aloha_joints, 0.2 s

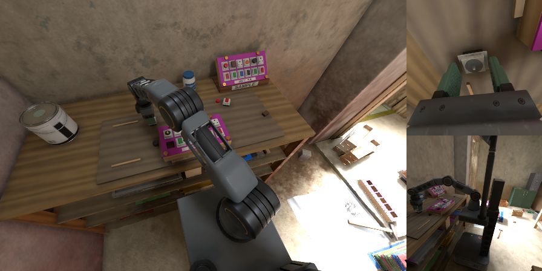R joints -24 57 60 0 64 115, 609 240 61, 0 1 -100, -100 2 0, 51. Torso joints 510. Base. Camera 9 145 677, 55 -17 -82, -30 -96 0
[-0.410, 0.990, 1.040, 0.007, 1.112, 2.001, 0.54, 0.510, 0.000, 0.000, 0.000]

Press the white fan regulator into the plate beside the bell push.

[-0.410, 1.005, 1.043, 0.007, 1.094, 2.001, 0.54, 0.510, 0.000, 0.000, 0.000]
